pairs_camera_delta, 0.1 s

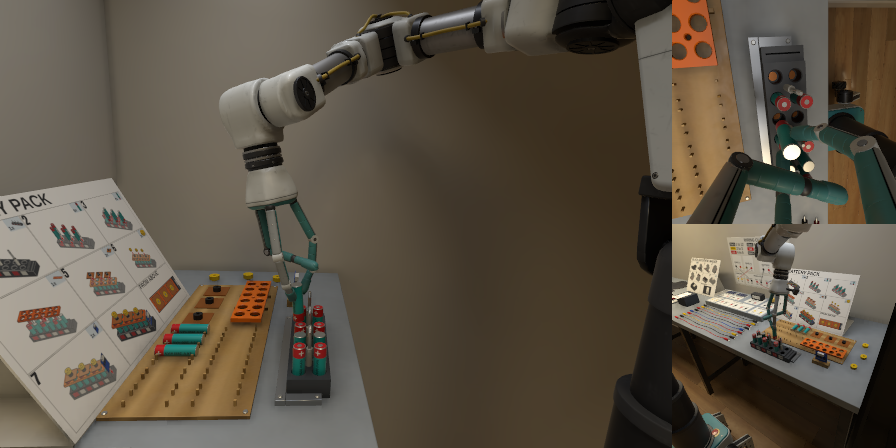R -71 108 608, 19 96 18, 85 -7 -53, 43, tips 0 53 154, 14 6 202, -14 7 202. Base. Camera 351, 5 -98 -21

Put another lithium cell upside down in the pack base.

position x=+15 y=+0 z=+1 rotation rx=+1.5 ry=+25.9 rz=+9.6 grip=-15 thumb thumb_x=+0 thumb_y=+0 thumb_z=+0 index index_x=-6 index_y=-1 index_z=-2 middle middle_x=+6 middle_y=-1 middle_z=-1 | base forward=+0 left=+0 turn_left=+0.0
